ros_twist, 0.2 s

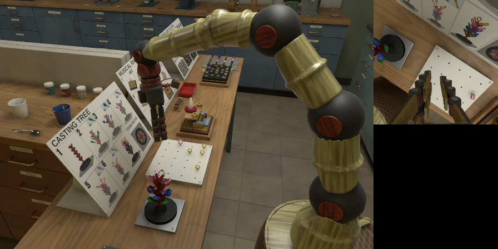R 567 -201 1007, -14 13 -98, 55 -81 -18, 18. Base. Camera 281 589 1594, 19 -81 -55, -97 -23 0

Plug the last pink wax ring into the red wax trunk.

twist: {linear: {x: -0.059, y: -0.187, z: -0.093}, angular: {x: -0.27, y: -0.64, z: -1.26}}
gripper: {position: 0.018}
cmd_vel: {linear: {x: 0.000, y: 0.000}, angular: {z: 0.00}}
